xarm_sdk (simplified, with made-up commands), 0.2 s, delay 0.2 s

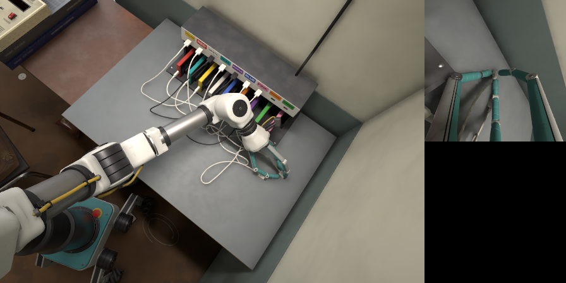R 434 -684 17, -26 -76 -60, -92 0 40, 18, tips 0 -16 200, 13 8 199, -12 8 199. Base. Camera 180 -464 841, 32 3 -95, 33 -94 8
arm.set_servo_cartesian([434.4, -684.3, 16.5, 146.0, -44.1, -65.1])
arm.set_gripper_position(86)
arm.move_thumb(0.0, -15.8, 199.6)
arm.move_index(13.4, 7.8, 199.4)
arm.move_middle(-12.1, 8.2, 199.5)
base.move(0.0, 0.0, 0.0)

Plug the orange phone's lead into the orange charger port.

arm.set_servo_cartesian([433.5, -683.6, 12.8, 145.7, -44.3, -64.7])
arm.set_gripper_position(36)
arm.move_thumb(0.0, -9.5, 199.5)
arm.move_index(9.4, 5.8, 199.4)
arm.move_middle(-8.8, 4.9, 199.5)
base.move(-0.1, -0.1, 0.0)
